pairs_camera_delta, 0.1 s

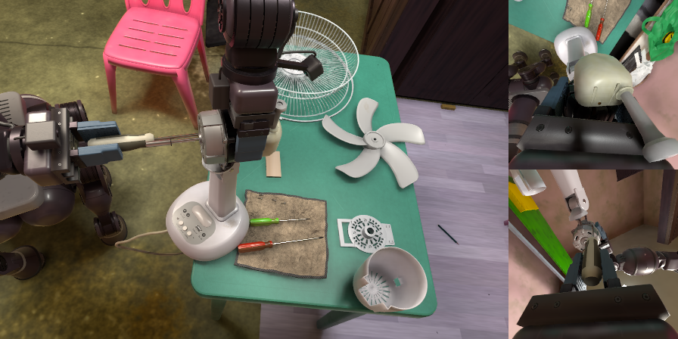R -209 -41 482, 96 -13 23, -21 -92 34, 25. L -19 -53 489, -12 69 72, 26 72 -64, 74. Camera 1447, 10 -51 -86

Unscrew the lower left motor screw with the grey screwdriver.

R: position x=-1 y=+4 z=-3 rotation rx=+27.5 ry=-3.4 rz=+6.4 grip=-25 | L: position x=-1 y=-1 z=-2 rotation rx=-0.1 ry=-1.3 rz=+0.7 grip=-9
